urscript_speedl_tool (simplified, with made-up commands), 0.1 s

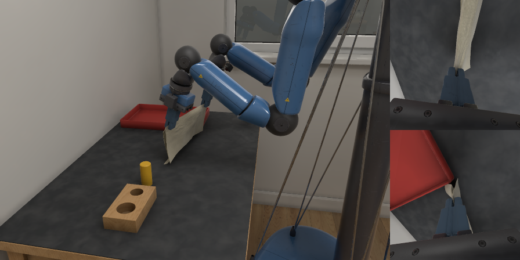R 33 395 1204, -24 96 13, 83 27 -49, 3. L -85 398 1002, -27 95 15, 82 31 -49, 3. Base. Camera 531, -1 39 92, 100 2 0

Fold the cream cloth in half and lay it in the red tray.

right: speedl(in_tool([0.099, -0.097, -0.043, 0.29, 0.12, 0.42]), a=5)
right: rq_move(252)
left: speedl(in_tool([0.106, -0.195, 0.001, 0.22, 0.11, 0.40]), a=5)
left: rq_move(240)
set_base([0.000, 0.000, 0.00])
